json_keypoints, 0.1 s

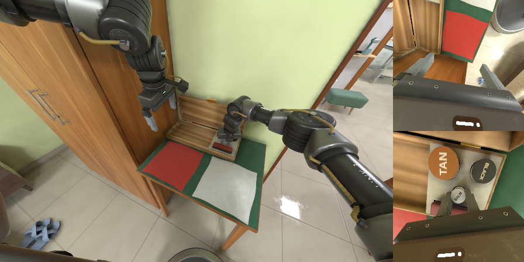R 690 -92 58, 28 3 -96, 10 -99 0, 30. L 506 174 346, 19 1 -98, -93 31 -17, 110. Base. Camera 133 11 618, 74 9 -66, 12 -99 0
{"right": {"points": [657.2, -95.7, 173.6, 687.7, -67.5, 58.3, 692.8, -117.4, 58.3]}, "left": {"points": [483.2, 172.7, 464.2, 445.0, 194.5, 335.0, 566.4, 154.0, 357.7]}, "base": [0.0, 0.0, 0.000]}

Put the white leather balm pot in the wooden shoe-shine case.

{"right": {"points": [657.3, -95.7, 173.4, 687.1, -61.0, 58.1, 693.5, -123.8, 58.1]}, "left": {"points": [483.4, 172.7, 464.1, 445.2, 194.5, 334.9, 566.6, 154.0, 357.6]}}
